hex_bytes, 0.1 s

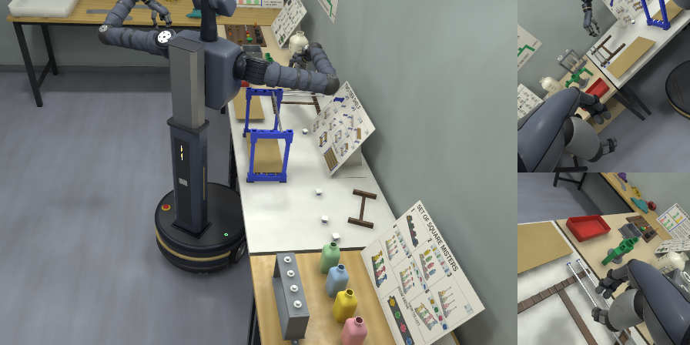R 263 1046 2100, -6 100 1, -53 -4 85, 20, tips 15 29 125, 24 64 126, 6 64 126, -10 40 66, -21 39 60. L -443 883 2221, 1 100 0, -100 1 5, 28, tips 15 -26 124, 23 -68 125, 7 -68 126, -10 -40 66, -21 -39 60. Base. Camera 1222, 5 63 77, 100 -8 0

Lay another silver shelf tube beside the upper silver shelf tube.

76E89F87080C7E28B1CAD800800800800800800800800800800800800800800800800800800800800800B6D800800800800800800800800800800800800800800800800800800
